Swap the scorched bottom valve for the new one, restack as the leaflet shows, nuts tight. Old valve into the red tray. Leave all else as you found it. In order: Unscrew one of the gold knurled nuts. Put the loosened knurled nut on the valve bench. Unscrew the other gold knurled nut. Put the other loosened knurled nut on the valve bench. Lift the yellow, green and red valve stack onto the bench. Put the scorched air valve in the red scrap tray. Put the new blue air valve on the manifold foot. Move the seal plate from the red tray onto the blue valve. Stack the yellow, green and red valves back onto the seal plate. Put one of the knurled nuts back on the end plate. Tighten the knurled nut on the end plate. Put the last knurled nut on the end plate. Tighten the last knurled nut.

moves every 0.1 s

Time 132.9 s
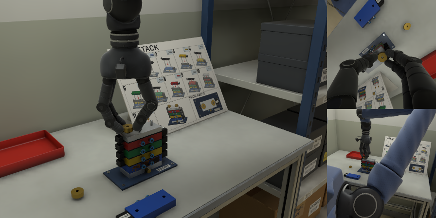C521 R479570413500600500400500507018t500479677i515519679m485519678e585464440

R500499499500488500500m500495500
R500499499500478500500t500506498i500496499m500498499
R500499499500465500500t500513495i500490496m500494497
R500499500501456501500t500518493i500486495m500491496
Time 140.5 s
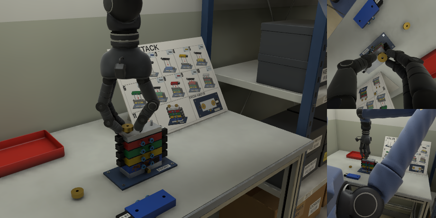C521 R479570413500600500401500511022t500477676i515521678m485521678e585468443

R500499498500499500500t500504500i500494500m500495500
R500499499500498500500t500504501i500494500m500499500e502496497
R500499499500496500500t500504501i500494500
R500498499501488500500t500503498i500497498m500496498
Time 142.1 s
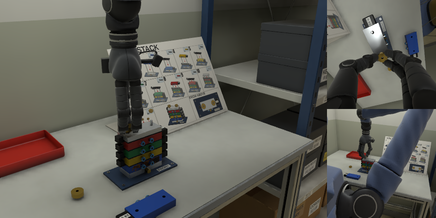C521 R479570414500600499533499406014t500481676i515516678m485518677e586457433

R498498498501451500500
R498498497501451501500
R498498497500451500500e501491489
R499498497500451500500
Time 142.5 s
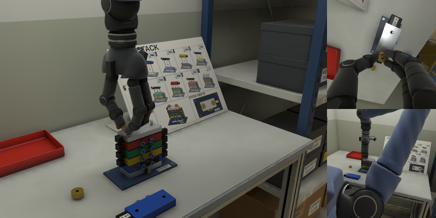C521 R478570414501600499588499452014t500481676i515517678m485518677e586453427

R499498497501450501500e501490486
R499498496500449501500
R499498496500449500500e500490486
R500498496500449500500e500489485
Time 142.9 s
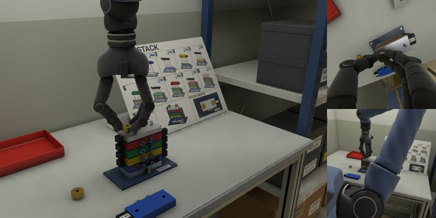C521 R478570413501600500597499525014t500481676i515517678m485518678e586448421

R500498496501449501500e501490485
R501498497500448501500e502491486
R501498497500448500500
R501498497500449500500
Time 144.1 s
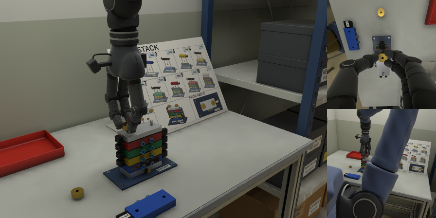C521 R479569412500600500445500584014t500481676i515517678m485518678e588440407

hold
hold
R500498499
hold
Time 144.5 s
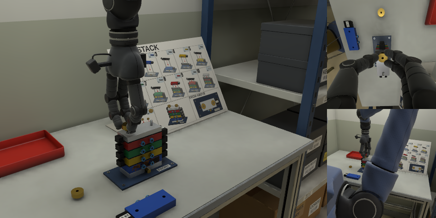C521 R479569412500600500446500584014t500481676i515517678m485518678e587440408

hold
R500498498
R498491497500502500500e502504508
R496485495500505500500e502509516
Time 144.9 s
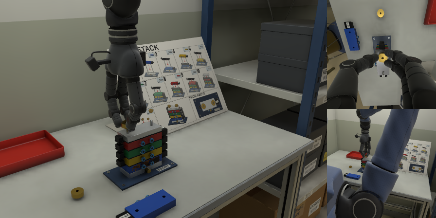C521 R478567412500600500447500585014t500481676i515517678m485518678e588440408

R488487490500514500500e492518529
R481495485500525500500e480526537
R477502482500535500500e472525530
R477506481500541500500e471518517
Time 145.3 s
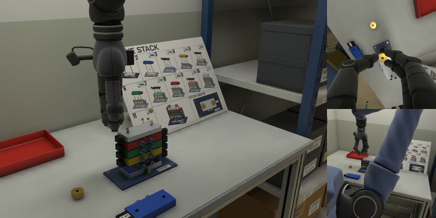C521 R470566407500600500486500599014t500481676i515517678m485518678e582449420

R477507480500544500500e470515511
R478509481500545500500e470516510
R478511482500545500500e470517510
R479513483499545500500e471518510
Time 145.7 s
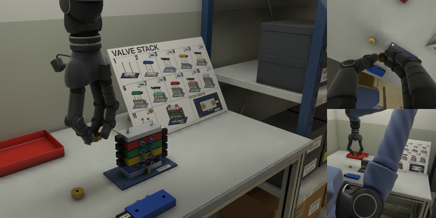C521 R461570399501600500550500587014t500481676i515517678m485518678e569455424

R479513483500545501500e472519509
R479514483500545501500e471520509
R480514483500544500500e471520508
R480515484500544500500e471520507
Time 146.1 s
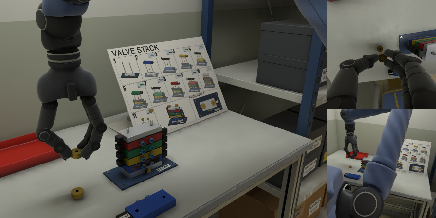C521 R452577393501600500593500537014t500481676i515517678m485518678e556463427

R481516484500543500500e472521507
R483516485500542501500e475517503
R484517486500542501500e477515500
R483518486500543500500e475519502
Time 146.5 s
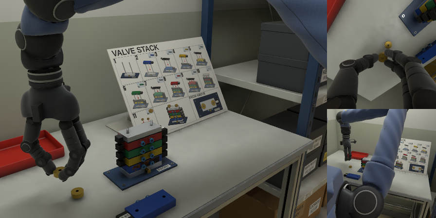C521 R444585387500600500597500475014t500481675i515517678m485518678e545470428

R484520487500544500500e474525506
R485523488500542500500e475527508
R489524491500534501500e479525508
R493524493500524501500e484522507
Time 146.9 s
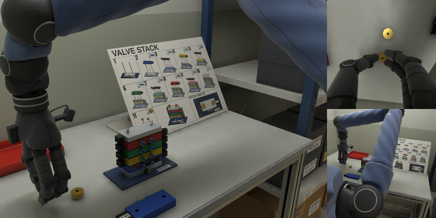C521 R438595383500600500569500427014t500481675i515517678m485518678e535480430

R497519495500513500500
R499512497500505500500
R500505498
hold
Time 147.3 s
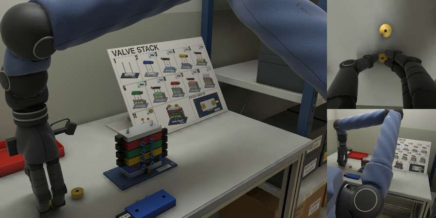C521 R438600382500600500563500422014t500481675i515517678m485518678e532484431

R500499499
hold
hold
Rt500515493i500486494m500488495
Rt500506498i500494498m500495499
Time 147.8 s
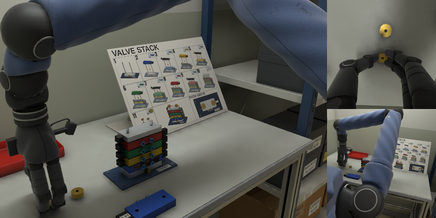C521 R438600382500600500563500422014t500481675i515517678m485518678e532484432

Rt500499500i500501500m500501500
Rt500498500i500502500m500502500
Rt500498500i500503500m500503500
Rt500497500i500504500m500504500
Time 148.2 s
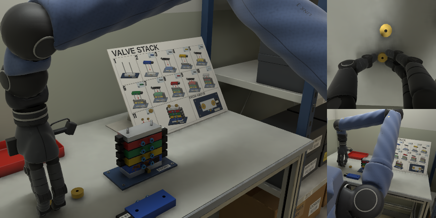C521 R438600382500600500563500422020t500478676i515520678m485521678e532484432

Rt500494500i500508500m500506500
Rm500505500
Ri500504500
Rm500501500
Rt500500501
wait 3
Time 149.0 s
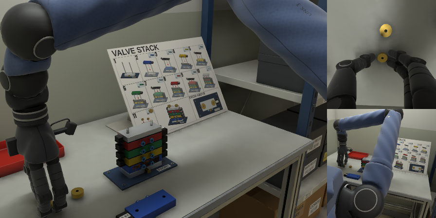C521 R438600382500600500563500422031t500473677i515526678m485526678e532484432

R500487499t500498500i500502500m500502500
R502475500t500489500i500510500m500511500
R508463504t500483500i500517500m500517500
R516457510e526475498
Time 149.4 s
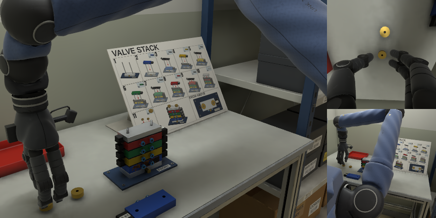C521 R439591383500600500563500422049t500463677i515535678m485535678e536480431

R525459518e538465495
R531465523e543469499
R536470527e545481508
R538476528e544489514
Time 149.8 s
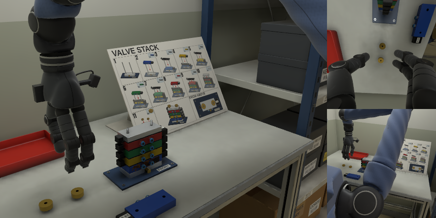C521 R452576393499600500563500422065t500456677i515543678m485543678e555467431

R540480529e544493515
R540482529e544495515
R541484530e545497514
R541487530e544497511
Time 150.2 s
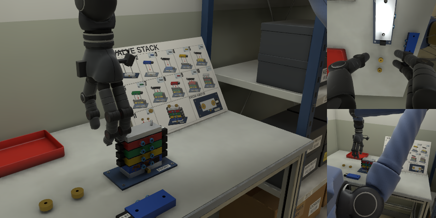C521 R469568406499600499563500422065t500456677i515543678m485543678e575465438

R539489528e544489500
R535491525e540488497
R525493518e528495500
R516497511
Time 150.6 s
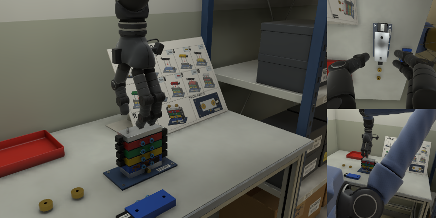C521 R484565417499600499563500422065t500456677i515543678m485543678e593461438

R507498505
hold
hold
hold
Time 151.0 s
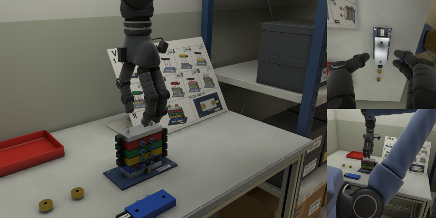C521 R486565418500600500563500422065t500456677i515543678m485543678e594461439

hold
hold
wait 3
R500508498
R500518498
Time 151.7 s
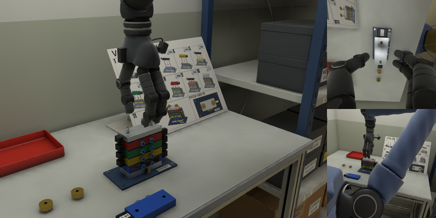C521 R486566418500600500563500422065t500456677i515543678m485543678e594462439

R500528499
R500533498e493515514
R501535498e492515514
R501534497e492516514
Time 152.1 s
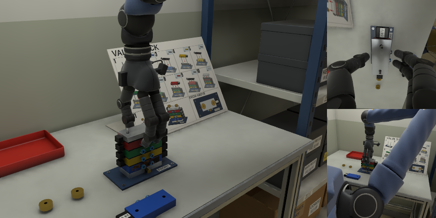C521 R486580418501600500563499422065t500456677i515543678m485543678e590467444

R501528498e494515512
R500521499e496512510
R500514499
R500509498
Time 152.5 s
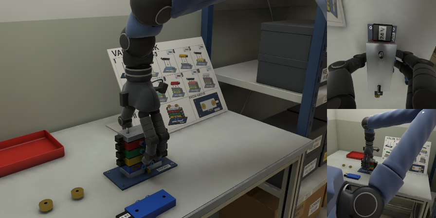C521 R486590418500600500563500422065t500456677i515543678m485543678e588472448

R500504498
R500500499
hold
hold
Rt500505500i500496500m500496500
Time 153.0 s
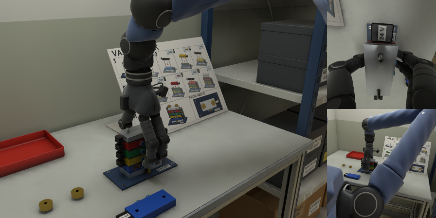C521 R486591418500600500563500422065t500456677i515543678m485543678e587473448

Ri500495500m500495500
Rt500505500i500495500m500495500
Rt500506500i500495500m500495500
Rt500506500i500495500m500495500
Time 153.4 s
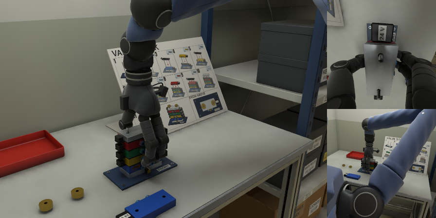C521 R486591418500600500563500422054t500461677i515538678m485538678e587473448

Rt500506500i500495500m500495500
Rt500501500i500499500m500499500
Rt500510497i500493498m500493498
Rt500519494i500486497m500486497
Rt500525491i500481495m500481495
R500497499t500523492
R500490498t500524492i500481495m500481495
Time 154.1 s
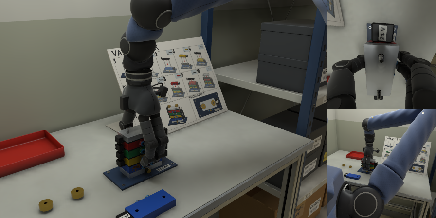C521 R486592418500600500563499422047t500466676i515536678m485536678e587473448

R501482498
R501472498
R500465499e509487490
R500461499e509484487
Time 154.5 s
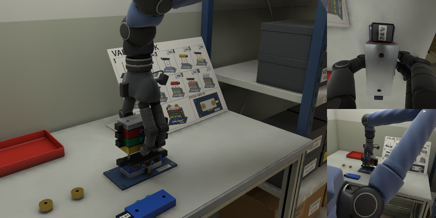C521 R486582418500600500563500422047t500466676i515536678m485536678e590469446

R500461498e508485487
R500465498e507487488
R498469497e504489489
R492474492e495490489
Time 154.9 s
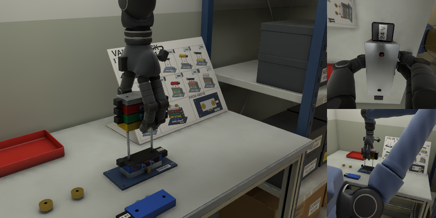C521 R486568418500600499563500422047t500466676i515536678m485536678e594463440

R484480485e484490488
R473486477e472491486
R465492471501501500500e463494485
R460499467e457498485
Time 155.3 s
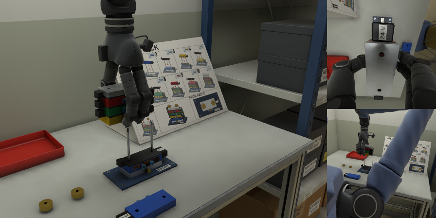C521 R475562410500600500562500422047t500466676i515536678m485536678e583459434

R459505465500501500500e455502486
R460513467e454506489
R462520468500501501500e455510492
R466527471500501501500e457515495
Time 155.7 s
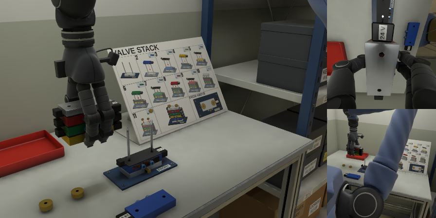C521 R458569396501600500561500421047t500466676i515536678m485536678e562460428

R470533475e460519498
R477539480500501501500e465522502
R483541485e470523506
R491537491e478521509
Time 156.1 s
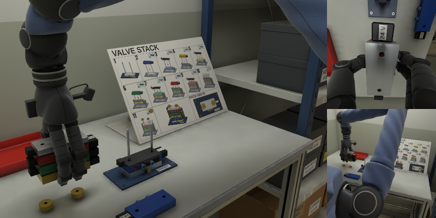C521 R447585387501600500560500420047t500466676i515536678m485536678e546468427

R496530495e486518510
R499521498e492513508
R500513499e495509506
R500506499e497506504
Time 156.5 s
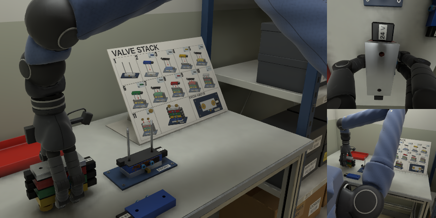C521 R445596386500600500560500420047t500466676i515536678m485536678e541474429

R501504499e498505503
R501502499e498504502
Re499502502
hold
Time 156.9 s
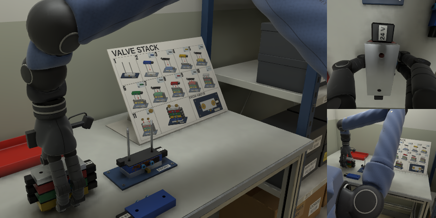C521 R446598386500600500560500420047t500466676i515536678m485536678e541475430

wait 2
R500500499t500512497i500490498m500490498
R500499499t500499500i500499500m500499500
Rt500498500i500501500m500501500
Rt500498500i500503500m500503500
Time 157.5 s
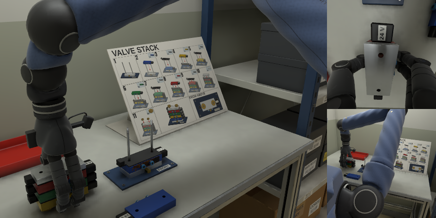C521 R446598386500600500560500420051t500464676i515537678m485537678e541475430

Rt500497500i500504500m500504500
Rt500492500i500508500m500508500
Rt500492500i500505500m500505500
hold
